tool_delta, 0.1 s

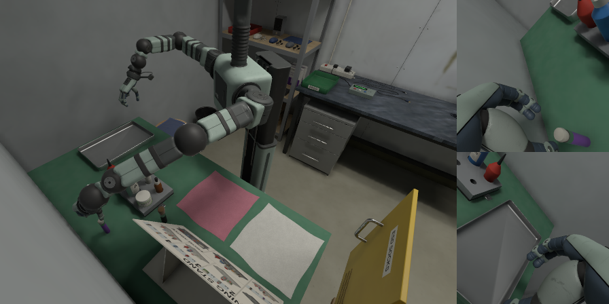R -468 613 1005, 0 100 0, -63 0 -78, 54, tips 13 6 104, 20 73 105, 6 73 105, -9 33 56. L -418 683 400, 0 100 0, 92 0 -40, 39, tips 12 -14 104, 19 -66 105, 5 -66 105, -8 -34 55. Base. Camera 801, 3 68 73, 100 -4 0

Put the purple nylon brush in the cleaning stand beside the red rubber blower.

R500500500500500500501t500499500i500500500m500501500r500500500 L500501512500500500501t500500500i500500500m500500500r500500500 B500500500
